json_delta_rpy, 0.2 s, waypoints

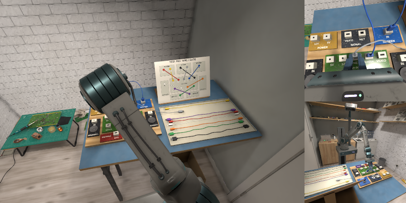R 663 136 888, 57 -6 -82, -10 -100 0, 15. Base. Head -16 43. Camera 3 127 1550, 70 -20 -68, -28 -96 0

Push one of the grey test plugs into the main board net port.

{"arm": {"position": {"x": -0.6, "y": -0.7, "z": -2.1}, "rotation": {"roll": 0.1, "pitch": 0.2, "yaw": 0.2}, "grip": 0.00}}
